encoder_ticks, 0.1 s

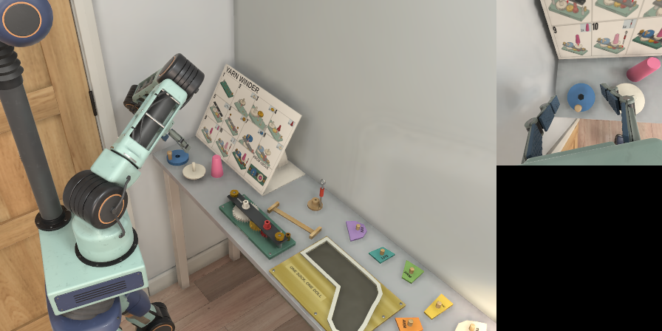R joints -31 62 52 100 81 -53 105, 341 534 80, 42 24 -87, 49 -87 0, 96. Torso joints 382. Base. Camera 23 -921 1176, 29 72 -63, 93 -38 0
1698,2749,2638,3189,2974,1442,3240,96,382,0,0,2048

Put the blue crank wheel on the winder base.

1697,2759,2628,3191,2955,1452,3258,96,382,0,0,2048
